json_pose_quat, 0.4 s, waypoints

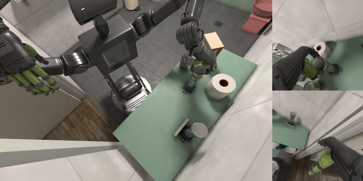R 276 -256 451, 0 0 -100, 100 0 0, 96, tips 15 -12 123, 21 106 124, 4 106 125, -13 107 122, -28 104 102. L 464 281 205, 0 -1 -100, -71 -71 1, 52, tips 15 -13 125, 24 -80 126, 6 -80 126, -10 -40 59, -21 -40 53. Camera 615 -92 743, -40 10 -91, 52 84 -14
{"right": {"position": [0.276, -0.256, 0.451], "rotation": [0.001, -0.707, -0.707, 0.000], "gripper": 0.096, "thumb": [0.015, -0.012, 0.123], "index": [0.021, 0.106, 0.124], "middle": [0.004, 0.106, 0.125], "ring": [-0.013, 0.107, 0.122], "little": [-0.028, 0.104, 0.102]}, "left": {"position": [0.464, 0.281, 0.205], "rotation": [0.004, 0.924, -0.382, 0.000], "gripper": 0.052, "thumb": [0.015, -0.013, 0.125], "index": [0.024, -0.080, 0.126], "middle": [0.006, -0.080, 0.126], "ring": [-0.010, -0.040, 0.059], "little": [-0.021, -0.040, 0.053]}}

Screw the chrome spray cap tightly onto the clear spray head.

{"left": {"position": [0.464, 0.282, 0.206], "rotation": [0.002, 0.771, -0.637, 0.005], "gripper": 0.038, "thumb": [0.016, -0.035, 0.121], "index": [0.023, -0.070, 0.125], "middle": [0.006, -0.068, 0.123], "ring": [-0.010, -0.042, 0.056], "little": [-0.021, -0.041, 0.051]}}
